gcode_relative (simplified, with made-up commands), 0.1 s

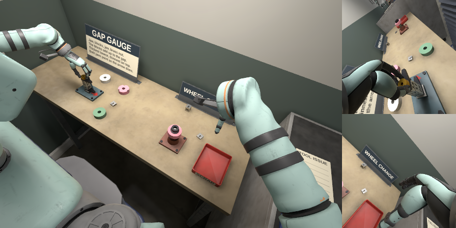R 486 -279 1095, 0 0 -100, 100 0 0, 81, tips 13 -10 103, 18 89 104, 3 90 105. L 460 396 932, 0 0 -100, -41 91 0, 18, tips 19 -26 104, 18 -58 106, 2 -54 105. Base. Camera 111 -298 1507, 55 30 -78, 56 -83 8

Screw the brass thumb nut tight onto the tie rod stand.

T2 G91 G1 X-0.4 Y-0.3 Z0.3 A0.0 B0.0 C0.0 S20.9
